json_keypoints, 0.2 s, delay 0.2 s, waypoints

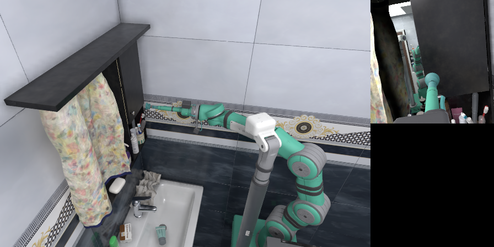R 252 647 698, 0 100 0, 100 0 0, 40. Camera -609 286 1295, 78 17 -60, 21 -98 0
{"arm": {"points": [252.5, 526.9, 697.8, 222.3, 646.9, 698.0, 282.3, 647.0, 697.9]}}

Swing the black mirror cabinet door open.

{"arm": {"points": [249.3, 583.7, 703.9, 218.9, 703.6, 703.5, 278.9, 703.8, 703.2]}}
